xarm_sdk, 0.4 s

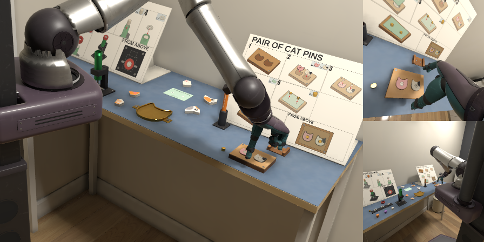R 561 -256 48, 3 0 -100, 100 -6 3, 96, tips 15 -10 124, 24 103 125, 6 105 125, -10 40 66, -22 39 60. Base. Camera -332 -904 675, 59 66 -47, 78 -61 11
arm.set_servo_cartesian([560.8, -256.1, 48.4, 178.2, 0.1, 86.8])
arm.set_gripper_position(850)
arm.move_thumb(15.0, -9.6, 123.7)
arm.move_index(23.5, 103.1, 125.1)
arm.move_middle(6.1, 104.7, 125.2)
arm.move_ring(-10.3, 39.9, 65.5)
arm.move_little(-21.8, 38.8, 59.6)
base.move(0.0, 0.0, 0.0)

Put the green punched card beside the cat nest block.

arm.set_servo_cartesian([535.9, -179.6, 67.4, 169.7, 2.2, 90.6])
arm.set_gripper_position(562)
arm.move_thumb(15.1, 9.2, 124.4)
arm.move_index(23.5, 89.3, 125.5)
arm.move_middle(6.1, 85.4, 125.2)
arm.move_ring(-10.3, 40.0, 65.6)
arm.move_little(-20.8, 38.9, 59.0)
